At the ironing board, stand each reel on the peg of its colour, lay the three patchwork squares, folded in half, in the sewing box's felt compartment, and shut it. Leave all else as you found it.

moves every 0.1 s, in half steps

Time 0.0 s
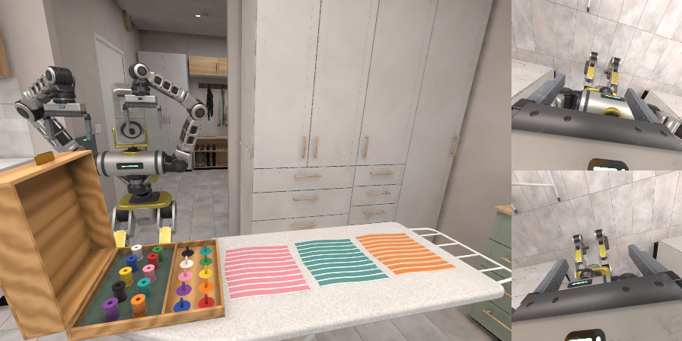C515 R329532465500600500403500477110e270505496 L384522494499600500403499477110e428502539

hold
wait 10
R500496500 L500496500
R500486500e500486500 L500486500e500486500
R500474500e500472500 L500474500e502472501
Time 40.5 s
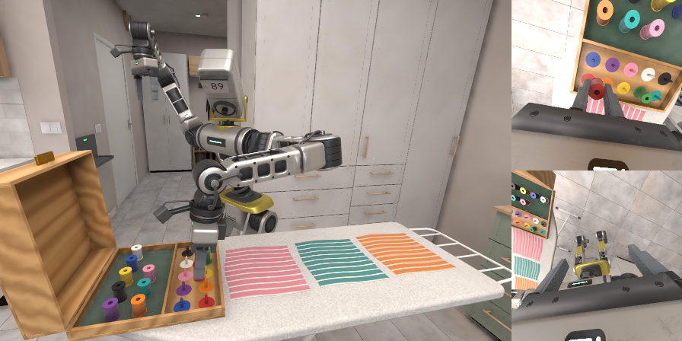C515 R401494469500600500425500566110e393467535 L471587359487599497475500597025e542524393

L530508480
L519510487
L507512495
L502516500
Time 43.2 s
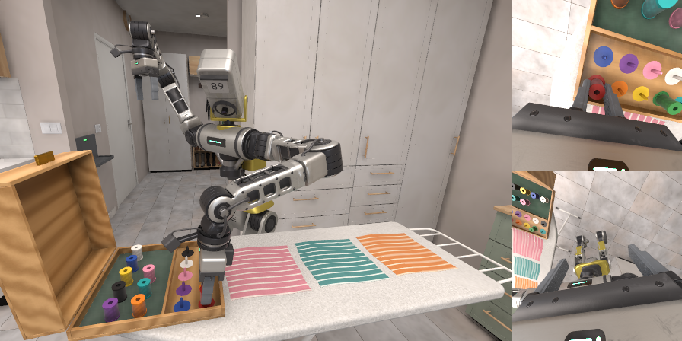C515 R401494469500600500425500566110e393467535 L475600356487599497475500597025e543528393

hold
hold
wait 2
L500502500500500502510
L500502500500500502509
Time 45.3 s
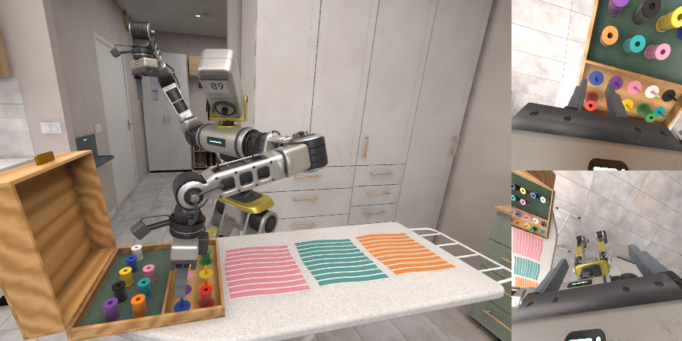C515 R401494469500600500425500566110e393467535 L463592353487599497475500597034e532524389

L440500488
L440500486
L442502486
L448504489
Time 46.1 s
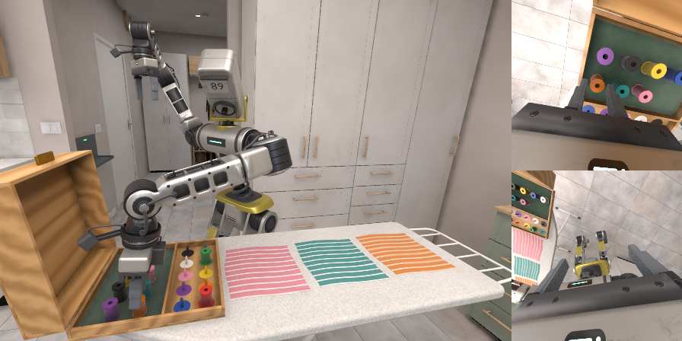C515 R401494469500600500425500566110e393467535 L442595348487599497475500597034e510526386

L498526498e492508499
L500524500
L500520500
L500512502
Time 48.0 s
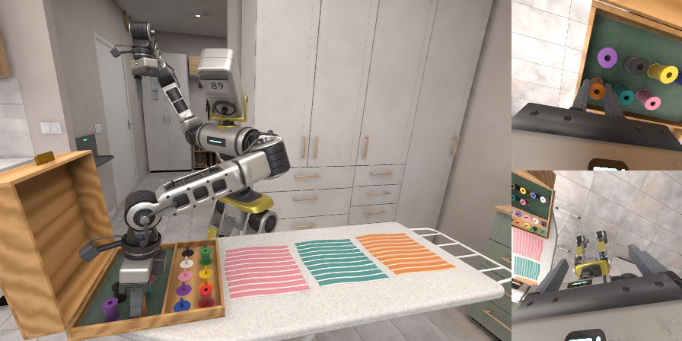C515 R401494469500600500425500566110e392467535 L442599348487599497475500597026e509527386

L500454500
L502458502
L507462505
L513468508
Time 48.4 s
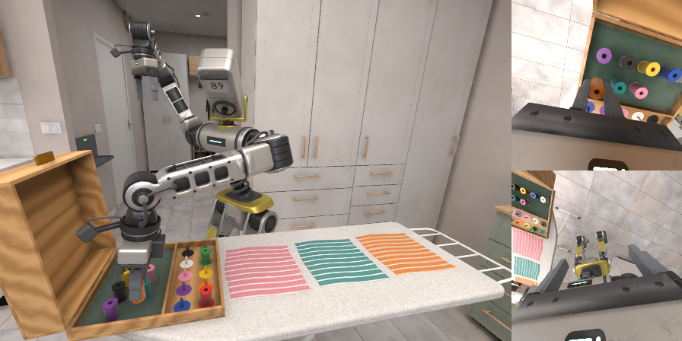C515 R401494469500600500425500566110e392467535 L442590349487599497475500597026e511524386

L524476515
L537488523e549486506
L548494530e557488507
L555498535e566496509
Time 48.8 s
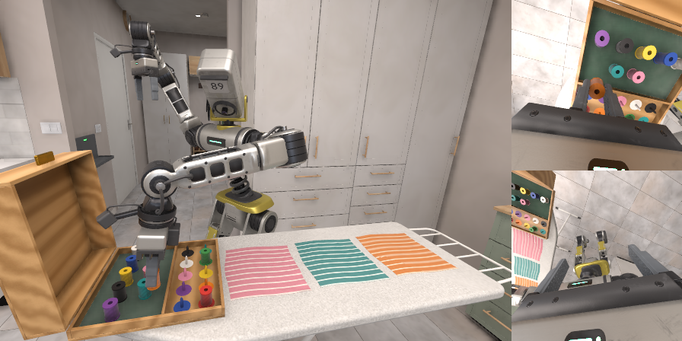C515 R401494469500600500425500566110e393467535 L450586353486599497475500597026e521521388

L557500535e566502511
L557502535e562504514
L555500535
L555500535
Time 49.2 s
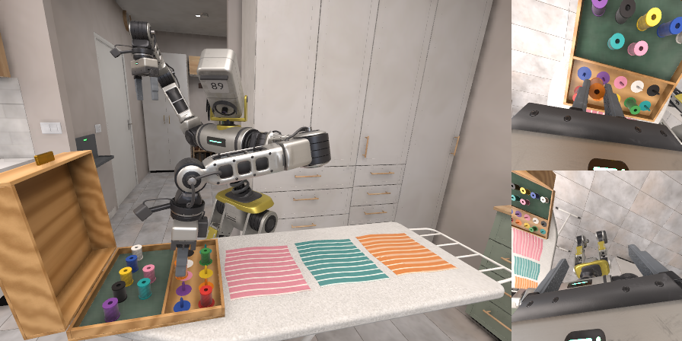C515 R401494469500600500425500566110e392467535 L462586361486599497475500597026e536522391

L551502532
L542504527
L529508518
L518510512
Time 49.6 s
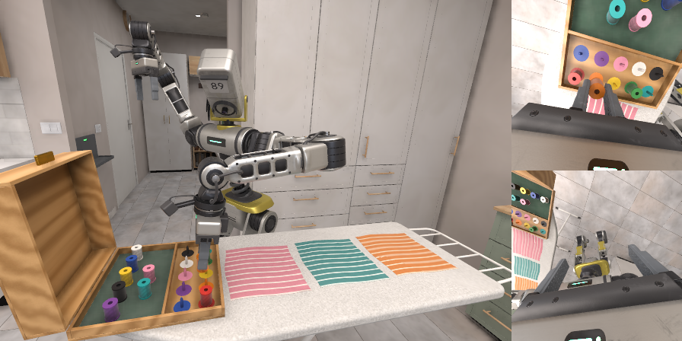C515 R402494469500600500425500566110e392467535 L471587367486599497475500597026e546525395

L509514505
L502514502
L500516500
L500514500
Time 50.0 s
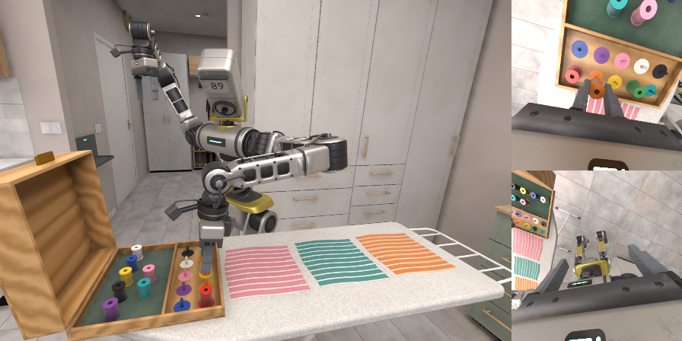C515 R401494469500600500425500566110e392467535 L473590368487599497475500597026e547526395

L500508500
hold
L500500500
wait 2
L500504498
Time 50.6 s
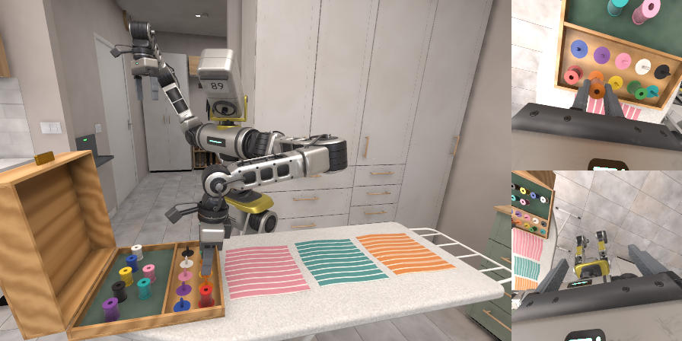C515 R401494469500600500425500566110e393467535 L473591368487599497475500597026e547526395

L498506498
L498508500
L500508500500502502500
L500510500
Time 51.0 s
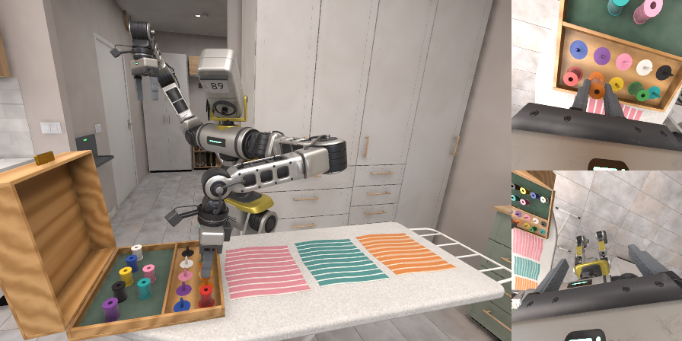C515 R401494469500600500425500566110e393467535 L472593368486599497476499597026e546526395

L500512500
L500512500
L500510500
L500510500
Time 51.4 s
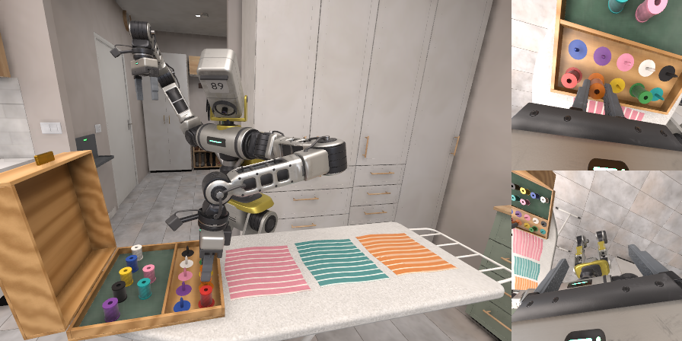C515 R401494469500600500425500566110e393467535 L472596368486599497476499597026e546527395

L500512500
L500512500
L500512500
L500510500
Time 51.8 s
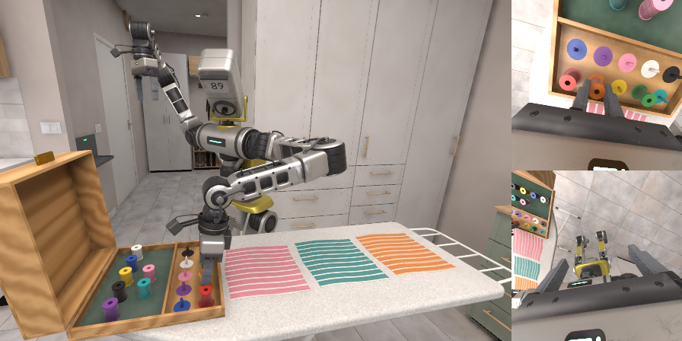C515 R401494469500600500425500566110e393467535 L472598368486599497476499597026e546528395

L500510500
L498512500
L500512500
hold
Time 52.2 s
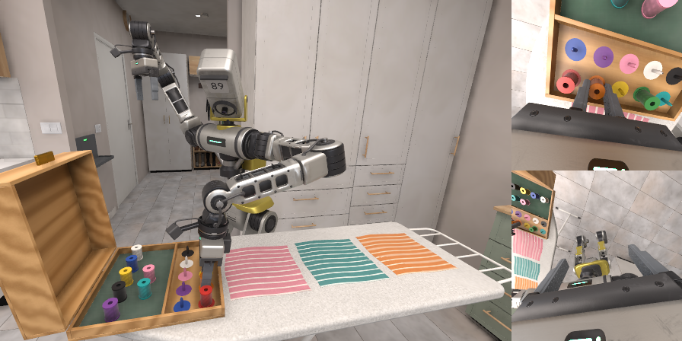C515 R401494469500600500425500566110e393467535 L472600368486599497476499597026e545528394

L500502500
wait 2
L500502500500500500510
L500502500500500500509
hold
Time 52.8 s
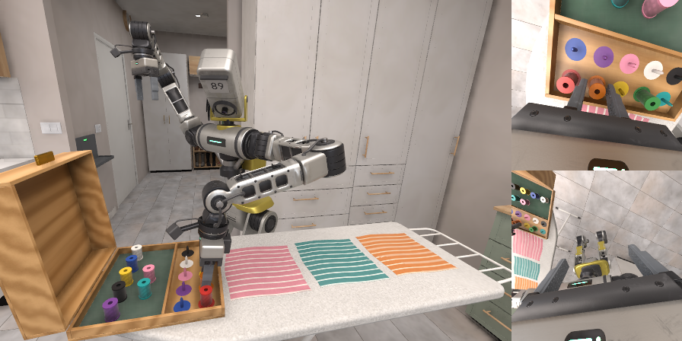C515 R401494469500600500425500566110e392467535 L472601368486599497476499597034e545528394

hold
hold
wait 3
L500482500
L500466500e500486502
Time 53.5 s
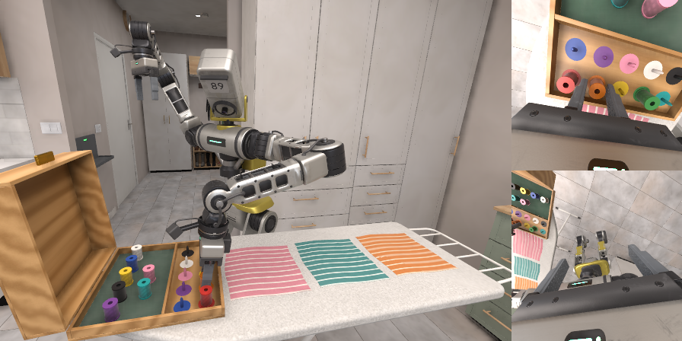C515 R401494469500600500425500566110e393467535 L472600368486599497476499597034e546528395

L494462501
L486468498
L473478493
L458488489
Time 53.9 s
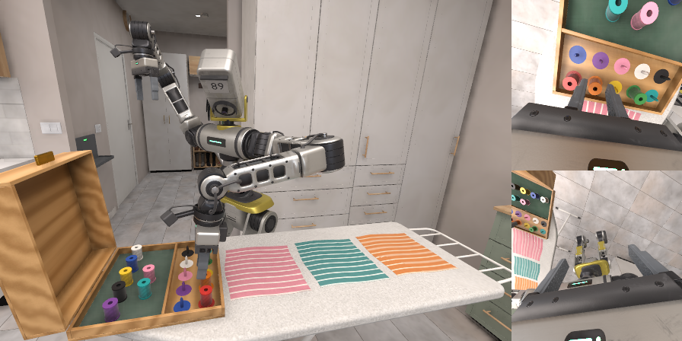C515 R402494469500600500425500566110e393467535 L469592367486599497476499597034e543525394

L448494489
L442498488500498498500
L440500486
L440500486
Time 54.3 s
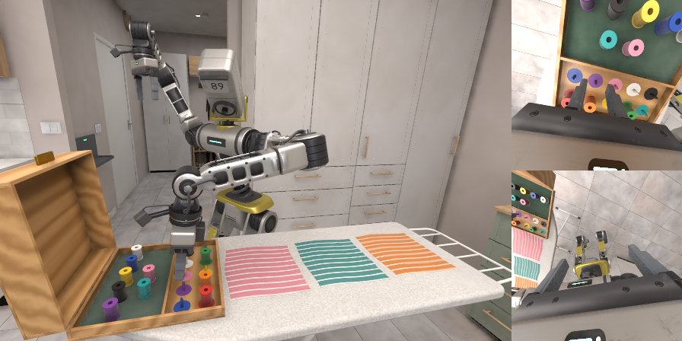C515 R401494469500600500425500566110e393467535 L458592365487599497475500597034e531523389

L440502488
L442502486
L446502487e445492495
L454506490
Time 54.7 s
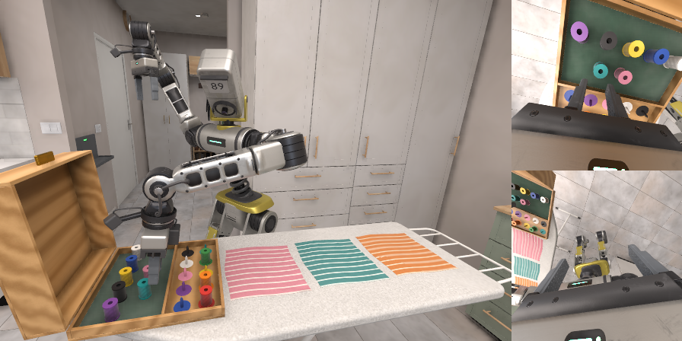C515 R401494469500600500425500566110e393467535 L444592361487599497475499597034e517522387

L469512492
L481520494
L492524497
L498526500
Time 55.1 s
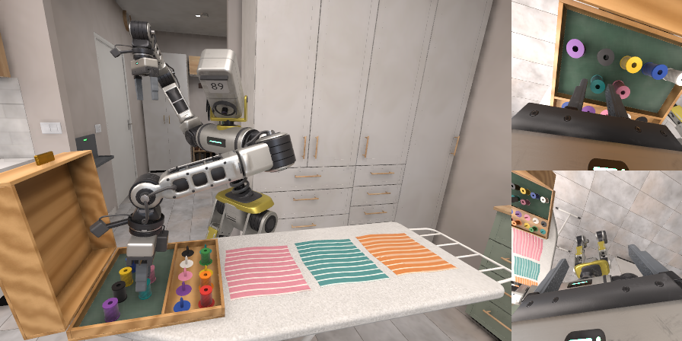C515 R401494469500600500425500566110e393467535 L439596360487599497475500597034e512524387

L500524500
L500522500
L500512500
hold
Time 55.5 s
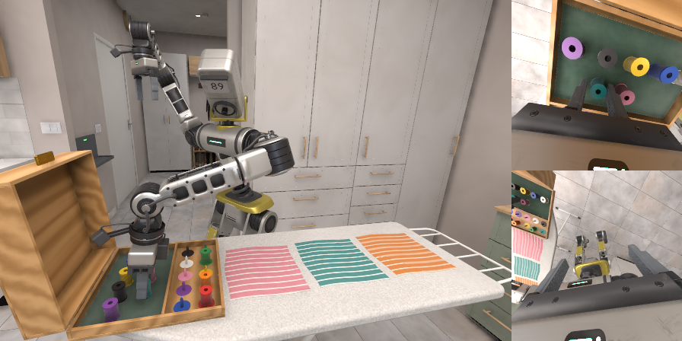C515 R401494469500600500425500566110e393467535 L439600360487599497475500597034e511526386

hold
L500500500500500500486
hold
hold
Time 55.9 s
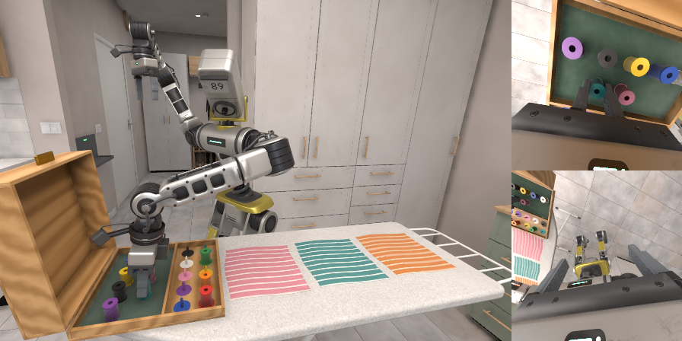C515 R401494469500600500425500566110e393467535 L439600360487599497475500597025e511526386

hold
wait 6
L500482500
L500464500
L500456500
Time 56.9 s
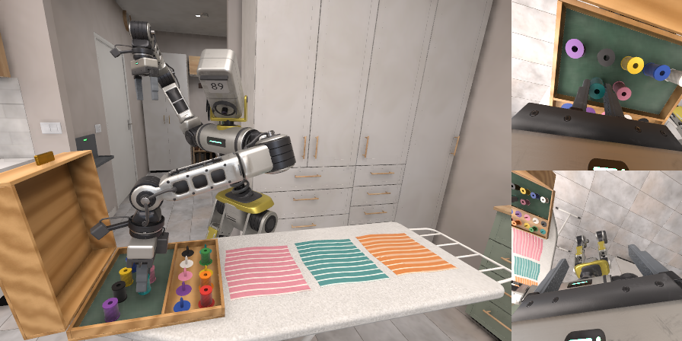C515 R401494469500600500425500566110e393467535 L439595360487599497475500597025e512525386

L500458502
L505464505
L508468513
L516478526e523484503
